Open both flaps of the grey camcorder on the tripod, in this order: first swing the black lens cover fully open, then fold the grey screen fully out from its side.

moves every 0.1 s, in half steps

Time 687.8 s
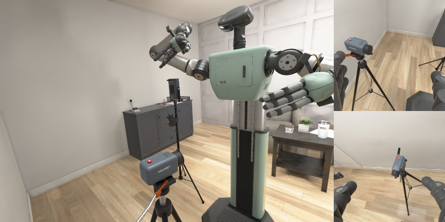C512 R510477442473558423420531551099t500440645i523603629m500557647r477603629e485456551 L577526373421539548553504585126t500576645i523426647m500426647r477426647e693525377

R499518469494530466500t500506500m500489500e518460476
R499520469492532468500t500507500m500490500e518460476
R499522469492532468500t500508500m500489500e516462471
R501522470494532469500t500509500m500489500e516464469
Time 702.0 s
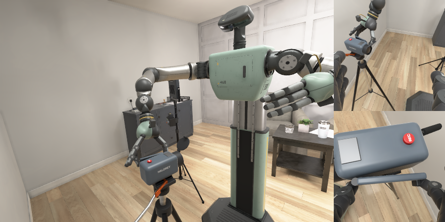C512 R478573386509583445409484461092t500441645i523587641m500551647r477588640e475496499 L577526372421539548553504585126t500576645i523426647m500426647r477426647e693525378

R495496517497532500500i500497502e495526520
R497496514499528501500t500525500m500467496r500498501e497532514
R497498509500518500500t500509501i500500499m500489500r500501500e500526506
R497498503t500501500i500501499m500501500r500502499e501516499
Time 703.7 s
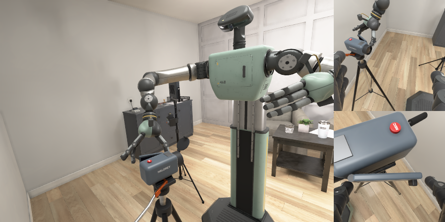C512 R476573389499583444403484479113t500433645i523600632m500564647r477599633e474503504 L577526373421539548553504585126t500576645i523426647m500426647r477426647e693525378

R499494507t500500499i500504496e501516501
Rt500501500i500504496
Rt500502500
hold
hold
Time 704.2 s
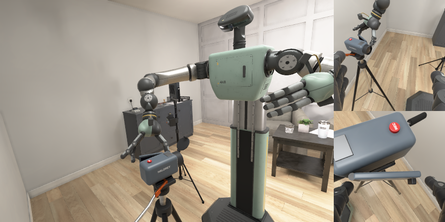C512 R476572390499583444403484479112t500434645i523599632m500564647r477602630e474505504 L577526372421539548553504585126t500576645i523426647m500426647r477426647e693525378

R500496503500490500500
R501494501500480500500
R503494500499476501500
R506494500499478501500
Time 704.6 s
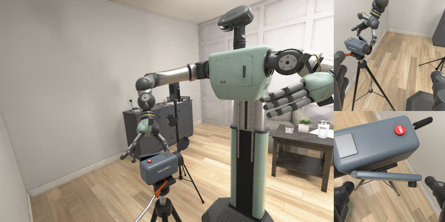C512 R477572389505583444407484468111t500435645i523599632m500564647r477601630e474504504 L577526373421539548553504585126t500576645i523426647m500426647r477426647e693525378

R503494497500478500500
R501494496500478500500
R500496494500480500500
R503496494500480500500
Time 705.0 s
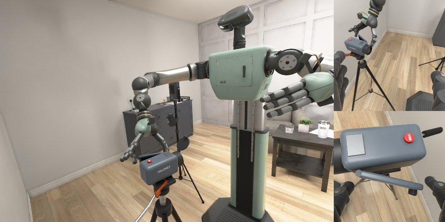C512 R477571388514583445413484454111t500435645i523599632m500564647r477601630e475503501 L577526372421539548553504585126t500576645i523426647m500426647r477426647e693525378

R510496498500478500500
R518496504500478500500
R523498514
R525498524500500500500
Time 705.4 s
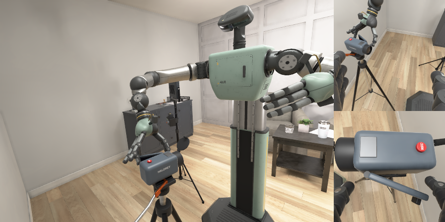C512 R480571388521583448420484443111t500435645i523599632m500564647r477601630e476502500 L577526372421539548553504585126t500576645i523426647m500426647r477426647e693525378

R516500541500514500500e488502538
R508498552499522499500
R508498555499524499500
R514498549500526500500
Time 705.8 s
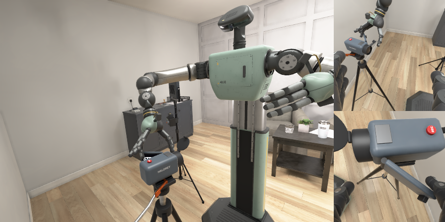C512 R483571397514582445413484454112t500435645i523599632m500564647r477601630e473503511 L577526373421539548553504585126t500576645i523426647m500426647r477426647e693525378

R521498542500526500500
R526500539500524500500
R533500535501524499500
R536498529500524497500e507556513
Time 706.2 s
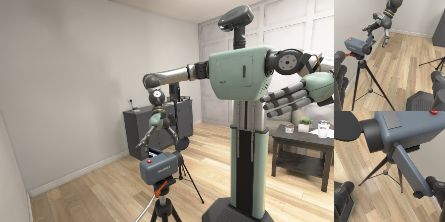C512 R488571405503583444406484471112t500435645i523599632m500564647r477601630e472505518 L577526373421539548553504585126t500576645i523426647m500426647r477426647e693525378

R529498519500518500500e514584503
R513500512500510500500e517578497
R506500506500504500500e511542494
R504500507m500495501
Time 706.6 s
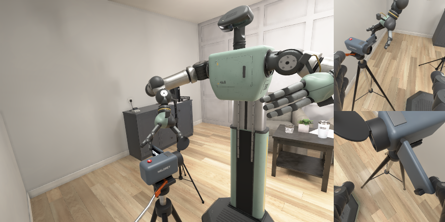C512 R492571407498582443403484479116t500435645i523599632m500568646r477601630e475519519 L577526372421539548553504585126t500576645i523426647m500426647r477426647e693525378

Rm500493501
Rm500492501
Rm500492501
Rm500491502
Rm500491502
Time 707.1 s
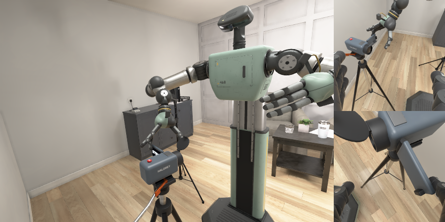C512 R492571407498583444403484480115t500435645i523599632m500567645r477601630e475519519 L577526372421539548553504585126t500576645i523426647m500426647r477426647e693525378

R497490509t500496500m500495503
R485476516500498503500t500492500m500499503
R478460526500494511500t500491500m500503503
R478450534500490523500m500506501
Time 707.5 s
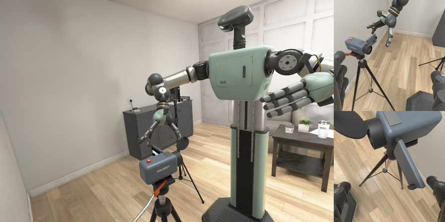C512 R489566410497583444405481477122t500428645i523599632m500568648r477601630e474517521 L577526373421539548553504585126t500576645i523426647m500426647r477426647e693525378

R481446540503486528500t500497500m500506499
R481444543505484530500
R478442543505484530500e489440526
R477442542505486530500e489424529
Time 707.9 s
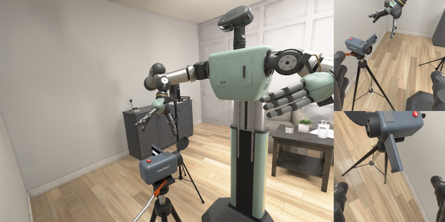C512 R484555419485582445414462466126t500425645i523599632m500573647r477601630e472507526 L577526372421539548553504585126t500576645i523426647m500426647r477426647e693525378

R477448539505488527500e496430521
R482464530506490520500e499444516
R489476517505494513500e500464506
R496488507e500484500
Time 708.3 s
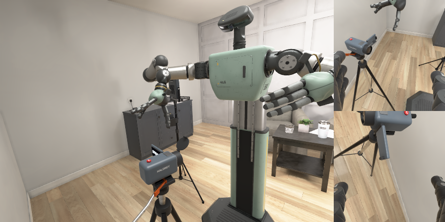C512 R480546425476581446424450459126t500424645i523599632m500573647r477601630e472494531 L577526373421539548553504585126t500576645i523426647m500426647r477426647e693525378

hold
R500498503
hold
hold
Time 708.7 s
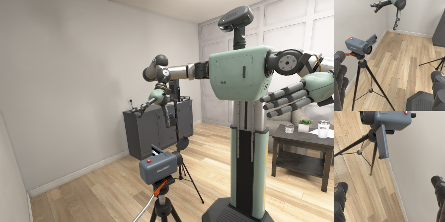C512 R480546425475581447424450459126t500424645i523599632m500573647r477601630e472494531 L577526372421539548553504585126t500576645i523426647m500426647r477426647e693525377

hold
R503500503
hold
hold
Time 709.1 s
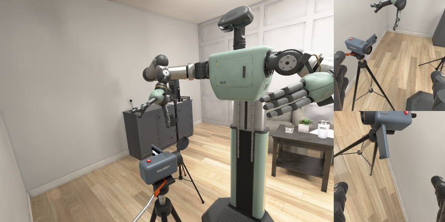C512 R480546425475581447424450459126t500424645i523599632m500573647r477601630e472494531 L577526373421539548553504585126t500576645i523426647m500426647r477426647e693525378

hold
hold
hold
hold
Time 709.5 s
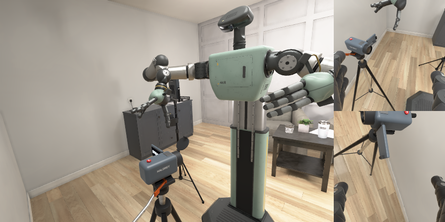C512 R480546425475581447424450459126t500424645i523599632m500573647r477601630e472494531 L577526373421539548553504585126t500576645i523426647m500426647r477426647e693525378

done
